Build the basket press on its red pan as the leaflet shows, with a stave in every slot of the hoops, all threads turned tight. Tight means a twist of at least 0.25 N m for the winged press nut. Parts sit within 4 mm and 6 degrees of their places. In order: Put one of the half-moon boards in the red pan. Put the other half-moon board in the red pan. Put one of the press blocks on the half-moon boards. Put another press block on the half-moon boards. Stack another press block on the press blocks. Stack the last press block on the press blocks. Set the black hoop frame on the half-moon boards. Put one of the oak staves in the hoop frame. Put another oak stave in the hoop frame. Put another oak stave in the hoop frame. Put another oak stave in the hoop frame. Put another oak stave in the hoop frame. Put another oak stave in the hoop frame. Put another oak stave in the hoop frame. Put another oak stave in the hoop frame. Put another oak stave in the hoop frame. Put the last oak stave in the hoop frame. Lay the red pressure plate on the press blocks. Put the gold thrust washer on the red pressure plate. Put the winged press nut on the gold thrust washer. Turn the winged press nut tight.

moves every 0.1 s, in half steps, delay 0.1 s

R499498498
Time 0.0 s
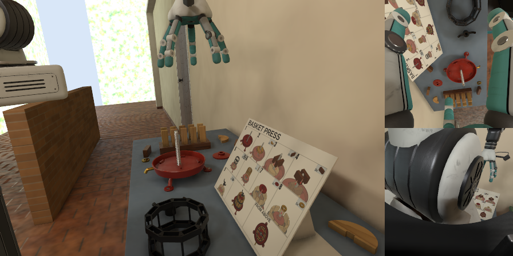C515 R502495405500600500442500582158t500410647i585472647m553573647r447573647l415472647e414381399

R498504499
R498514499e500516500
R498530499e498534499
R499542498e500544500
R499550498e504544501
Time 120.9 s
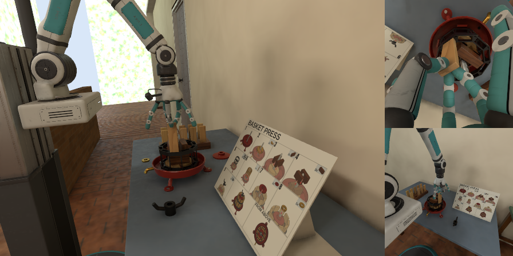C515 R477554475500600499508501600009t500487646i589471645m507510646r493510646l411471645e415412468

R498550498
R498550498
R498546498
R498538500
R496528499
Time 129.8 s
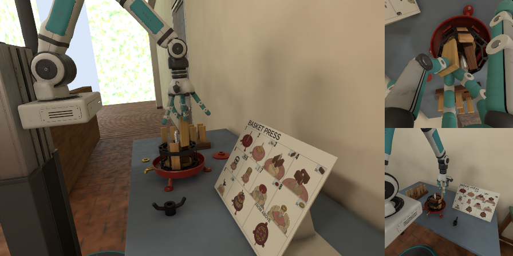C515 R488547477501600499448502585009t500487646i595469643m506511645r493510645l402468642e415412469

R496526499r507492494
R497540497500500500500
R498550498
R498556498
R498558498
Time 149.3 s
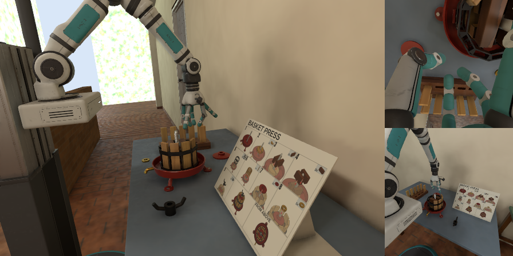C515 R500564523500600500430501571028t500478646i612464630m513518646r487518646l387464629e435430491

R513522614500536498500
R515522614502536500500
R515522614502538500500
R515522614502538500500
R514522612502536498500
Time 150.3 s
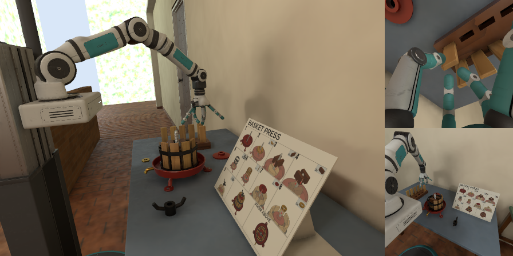C515 R508576576500600499480501598028t500478646i612464630m513518646r487518646l387464629e441461519

hold
hold
R498514498r501500500
R500528498500498500500t500504500m498497500r503497500
R498532498t500507500m496494500r505494500
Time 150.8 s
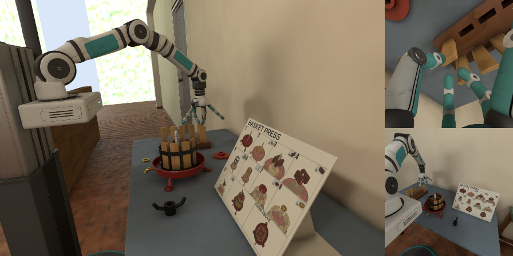C515 R508579577500600500481500598027t500479646i612464630m513518646r488517647l387464629e442463519

R499528496t500510500m494491500r506492500
R498514498t500502499m499498499r501498499l501500500
R498502498t500506497i497501502m496495497r504494497l502500502
Rt500502499i500500499m499498499r501498499l500499500
Rt500507498i498500502m496495498r504494498l502501502
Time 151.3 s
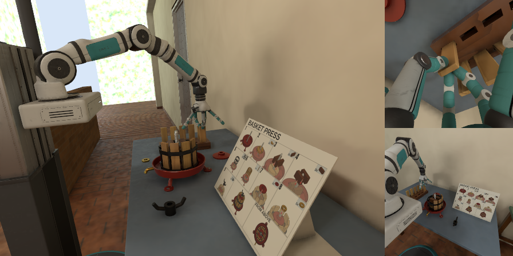C515 R508583577500600500481500598012t500486645i611464631m508512645r492511646l388464630e442465520

R498492498t500511495i496501504m495492496r506492495l504502504
R498464498t500513493i494502505m494490494r507490494l508503507
R498430498i494502505l507502506
R495398495500502500500i494502505l507502505
R487382487500506500500i494502504l505501504
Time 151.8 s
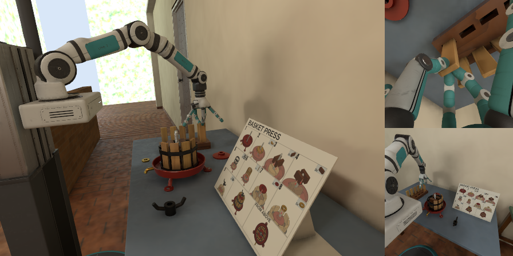C515 R508573576500600500481500598009t500487646i605466636m507511646r493510646l395466636e440457518

R465386465500520500500i494502504r505491494l504501503
R440406441500534502500i495502504l505501503
R424434421500544502500i493502504l502501502
R418460410500552500500
R418476399500556500500i498500501l502501501
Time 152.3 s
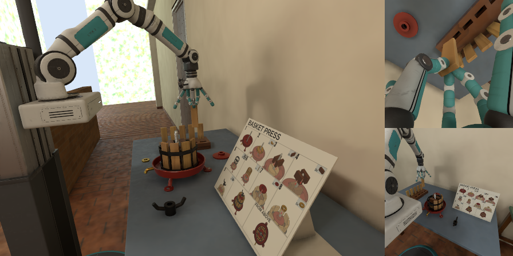C515 R491548560501600500515500599009t500487646i595469643m507510646r493510646l401468641e426429504

R422484392500556502500i498501501l501500501
R427488387500558502500i497501501
R434488385500558502500i497501501l502500501
R441488382500558502500i497501501l499500500
R447488379498558502500i497501501
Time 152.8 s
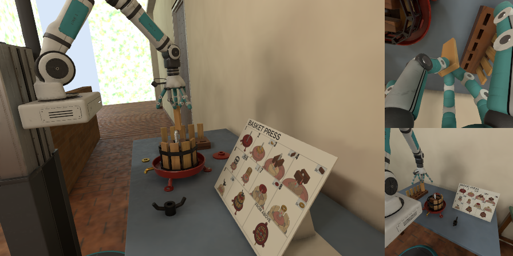C515 R474545533501600501560499580009t500487646i592470644m507510646r493510646l403468642e410413486

R454488377498556502500l500501500
R461488374500556502500
R468490372500556502500
R475496377498552502500
R484512408498538500500r504490494l502500501
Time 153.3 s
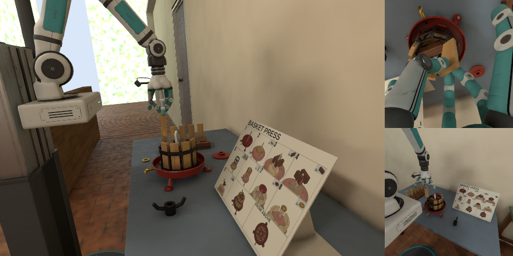C515 R463542499500600501593500538009t500487646i589471645m507510646r493510646l404469642e396406471

R492526443498522500500
R498518471498510502500
hold
R500500498
hold
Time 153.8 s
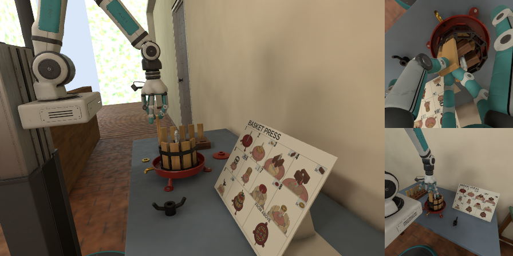C515 R461546488500600500597500523009t500487646i589471645m507510645r493510646l405469643e397406470

R498500498
R498508498m496491495l501500500
R500520500498500502500
R500532500
R500540500l503501501
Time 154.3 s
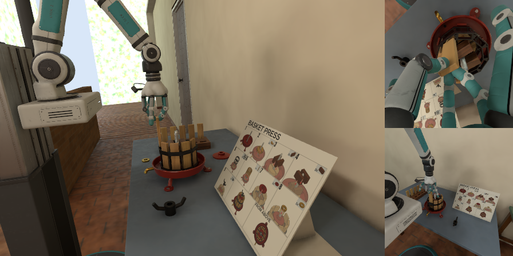C515 R461550489499600499597501523009t500487646i589471645m507510646r493510646l407469643e402407471

R500546498
R498550498l504501502
R499550496
R498550498
R498546498
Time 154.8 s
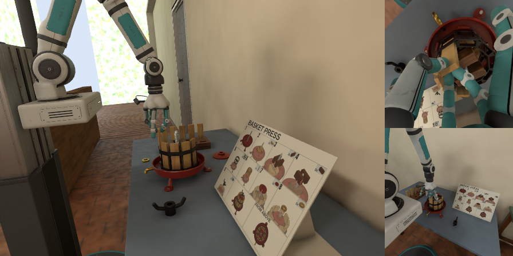C515 R461563488499600499597502523009t500487646i589471645m507510646r493510646l410470645e415413475

R498538498
R498528498
R498520498
R498510498
hold
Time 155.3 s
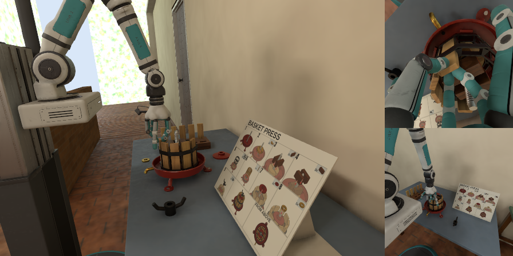C515 R461572488499600499597501523009t500487646i589471645m507510646r493510646l411471645e422417477

hold
R498500498t500510494m497493496r503493496
Rt500503498m499498499r501497499
R498500498t500499500m500501500r500501500
hold
Rm501501500r499501500
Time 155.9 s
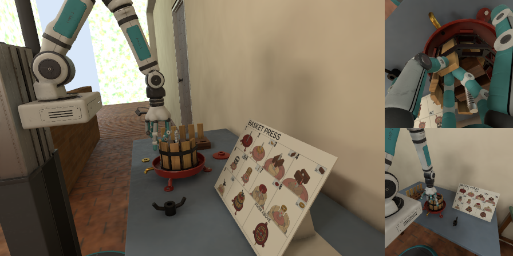C515 R461573488499600499597501523013t500485646i589471645m508512646r492512646l411471645e422417477

Rt500499500
Rt500497500i502500499m502502500r497503500l498500499
Rt500492500i509497495m505506500r495506500l491497495
Ri513496493l487496492
Ri517494489l482494488
R498486498t500499500i514495490m502502501l486496490
R498456498i510497492l489497491
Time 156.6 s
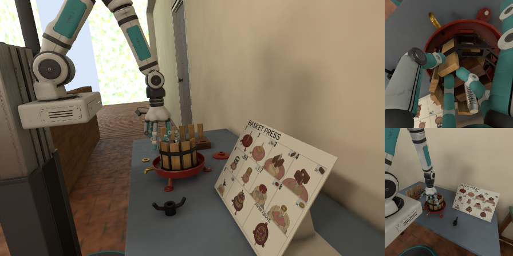C515 R461572488499600499597501523027t500478646i603467637m512518646r488517646l396466637e421416477

R497428505500496500500i507498495l494498495
R498416526500486500500l496499497
R501430558500472500500i503499498
R503474593500458500500l499500499
R504514618502446502500
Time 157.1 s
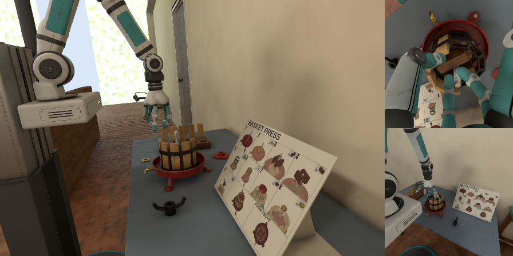C515 R461555501500600498591501542028t500478646i613463629m513518647r487518646l387464629e408410478

R506530627502442502500
R506532627502442500500l497499497
R503530624502442498500l498499498
R503530624502442498500
R503530624502442500500l497499497
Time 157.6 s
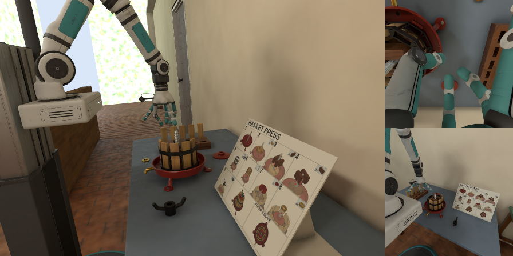C515 R463564536500600498554502584028t500478646i612464630m513518647r487518646l389464631e417420497

R505530624504442501500
R505530624504444501500
R503530624502444500500l498499498
R503530622502444500500
R504526610504448499500
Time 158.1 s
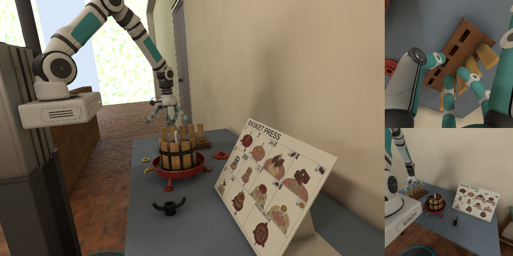C515 R465571568500600498508502600028t500478646i612464630m513518647r487518646l388464630e421435517

R503520585504460499500
R500512553502474500500
R501504523502488500500
R499498504
R498498498
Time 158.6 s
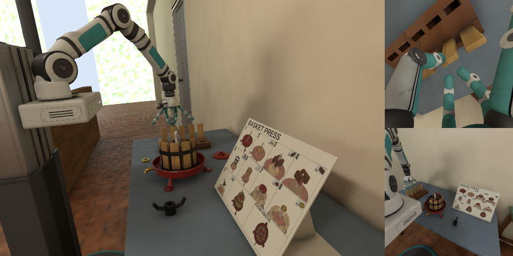C515 R465576585500600499481501598028t500478646i612464630m513518647r487518646l387463629e422443524

hold
hold
R498514498t500501500m499499500r500499500
R498528498t500504500m497496500r502497500
R498532498t500508500m495493500r504494500
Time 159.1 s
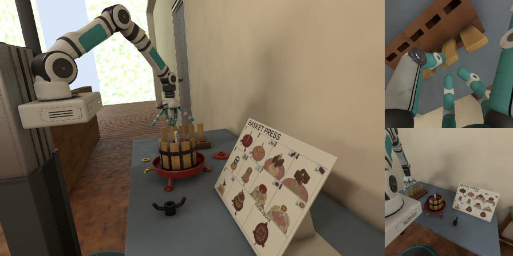C515 R465579585500600500481500598026t500479647i612464630m512517647r487517646l387463629e422445525

R498526498t500508500m497496500r506492500
R498514498t500505500m497495500r503496500
Rt500504500m497496500r503496500
Rt500504498m497496498r502497498l501500501
Rt500509494i497501502m495493495r504494495l504501504
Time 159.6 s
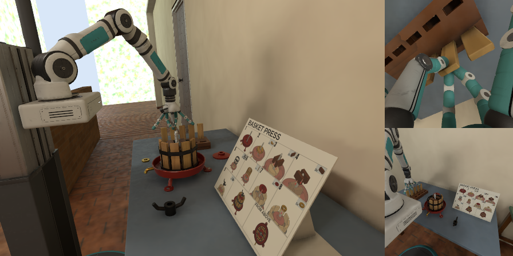C515 R465583585500600500481500598012t500486647i612464630m508512648r492512647l387463629e423447526

R498494498t500512492i494502505m494491493r506491493l507503506
R498468498i492502507l507503506
R498438498t500512493i494502505m495491494l506502505
R498408498i496501503r505491495l506502505
R504392491500502500500l506502505
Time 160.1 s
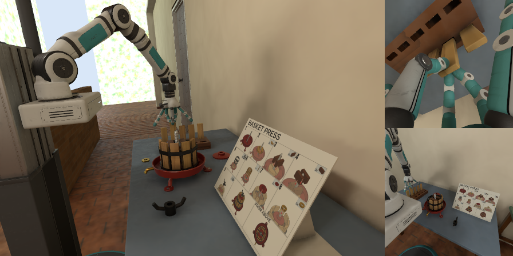C515 R465568585500600500481500598009t500488646i602467639m507511646r493511646l396466637e420440523

R526406465500518500500l506502504
R552436434500536500500
R567462413500548500500
R567478402500554500500i499500501m496491495r504491495l504501502
R562482397500554500500l505502503
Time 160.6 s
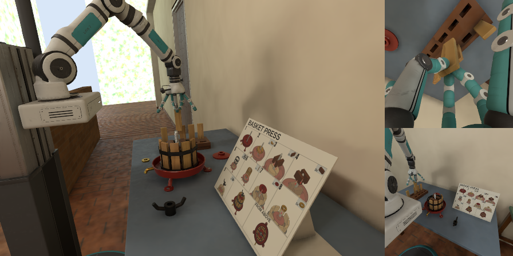C515 R479555567500600501516499599009t500488646i601467639m507511646r493510646l402468641e422429509

R555482394500554500500
R550482390498556500500l505501503
R544484389498556500500
R536484387500556500500
R530482384500556500500
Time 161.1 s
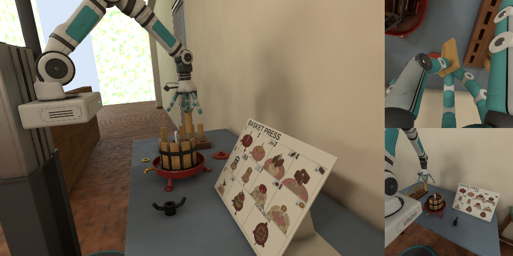C515 R493551534500600501568499573009t500488646i598468641m507511646r493510646l408470644e426423494

R523482380498556500500
R517484381498554500500
R510484383498552500500
R504484390500550500500
R498488411500540500500i501500499m497490495r503490495
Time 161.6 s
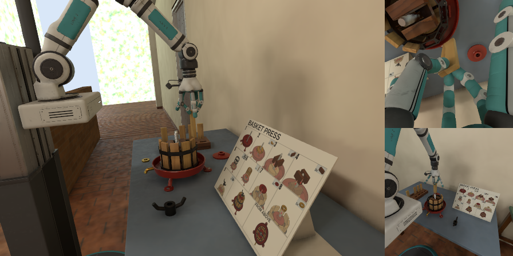C515 R497547505500600501594500535009t500488646i598468641m507511646r493510646l409470645e423418480

R496492436498526500500
R497494467498512500500
hold
hold
hold
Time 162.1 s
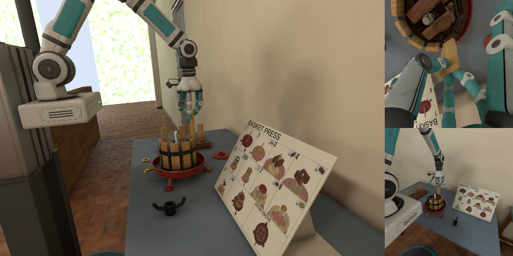C515 R496546497500600500597500523009t500487646i595469643m507510646r493510646l409470645e422416476

R498498498
R498504498
R498514498498500500500
R498526498
R498536500
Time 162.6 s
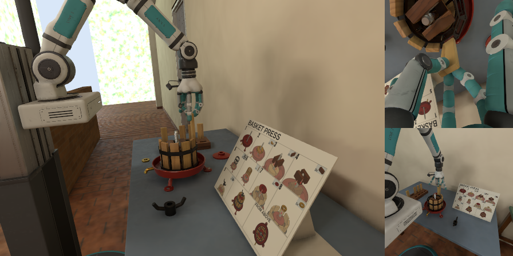C515 R496551497500600499597500523009t500487646i595469643m507510646r493510646l409470645e424418477

R498542498
R498548498
R498550498
R498550498
R498548498
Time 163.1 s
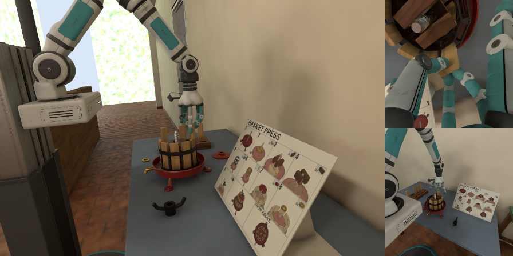C515 R496563497500600499597500523009t500487646i595469643m507510646r493510646l409470645e432423479

R498542498r502490495
R498534498
R498524498
R497516497
hold
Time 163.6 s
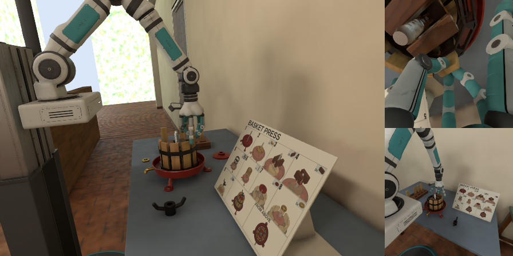C515 R496572497500600499597500523009t500487646i595469643m507510646r492510646l409470645e437428481

hold
hold
Rt500507497i502499499m499495498r501495498
R500500498t500499500i501500500m499500500r500499500
Rm500501500r500501500
Rm501501500r499501500
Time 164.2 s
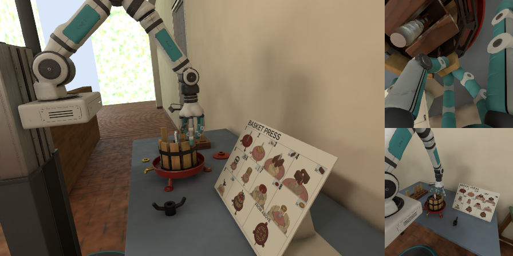C515 R497573497500600499597500523013t500485646i594470644m508512647r492512646l409470645e437428481

Rt500500499
Rt500499500i502499499m502501500r499501500l499500499
Rt500495500i505498497m504504500r496504500l495498497
Rt500492500i510497493m505506500r496506500l488496492
R498496498t500494500i512496491m504505500l485495490
R498472498i509497493l487496491
R496440499l489497492
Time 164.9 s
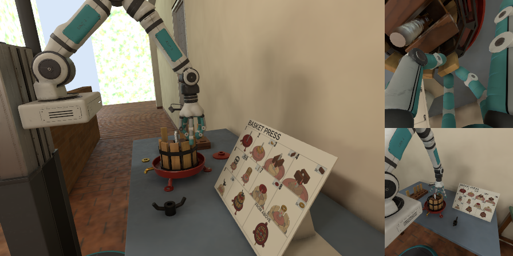C515 R497570497500600499597500523027t500478646i603467638m512517646r488517646l395465636e436427480

R489420514500492500500i509497492l493498494
R480416534500482500500i509497492
R464450568500466502500l498499498
R448498595500450502500i507498494l497499497
R440526609502442502500i504499496
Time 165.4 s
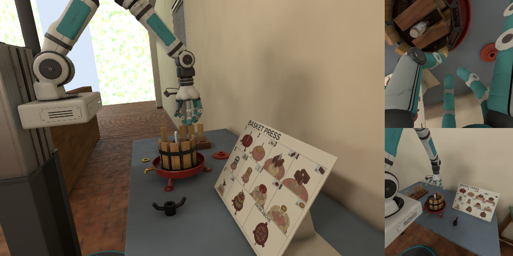C515 R491555508500600499591500542028t500478646i609464633m513518646r487518647l390464631e424419484

R440530611502442500500
R440528609502444500500
R439528607502444500500
R441528608502442500500
R440528609502442500500
